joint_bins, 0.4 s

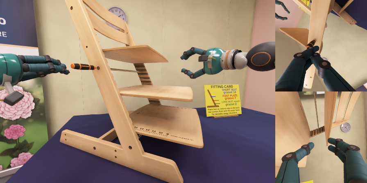R joints 48 57 -23 94 54 -17 14, 684 -249 416, 90 44 2, -1 -2 100, 36, tips 0 -28 146, 12 26 146, -12 26 147. L joints 106 82 -122 119 122 43 -80, 570 209 377, 85 -52 3, 45 71 -54, 0, tips 0 -25 141, 12 -13 152, -12 -9 149. Torso joints 483. Base. Head -4 8. Camera 200 -7 361, 99 -7 -13, -7 -100 0

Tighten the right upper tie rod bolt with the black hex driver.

98 167 101 133 159 187 119 74 128 128 128 128 128 128 128 128 128 127 134 127 133 125 128 127 0 128 127 127 128 128 128 128 127 128 128 128 128 128 128 128
